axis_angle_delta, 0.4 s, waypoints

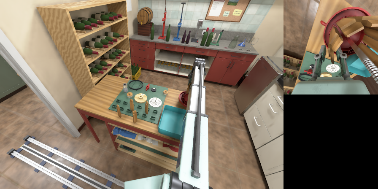R 771 -406 172, 0 -1 -100, -100 -2 0, 30. Base. Camera 36 157 828, 72 -11 -69, -15 -99 0

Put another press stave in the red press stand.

position: -0.3 0.7 5.7; rotation: 0.01 -0.01 1.00 1.8
base: 0.0 0.0 0.0
